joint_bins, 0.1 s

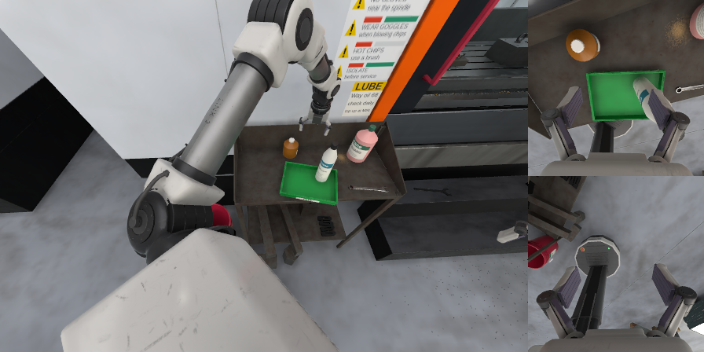R joints 146 0 98 0 -49 0, 564 -247 348, 0 0 -100, 0 -100 0, 96. L joints 125 12 78 -18 -38 34, 672 367 230, 15 9 -98, 52 -85 0, 90. Torso joints 829. Camera 107 56 747, 40 44 -81, 74 -67 0

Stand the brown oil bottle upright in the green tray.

128 128 128 128 128 128 255 123 134 129 111 138 140 255 128
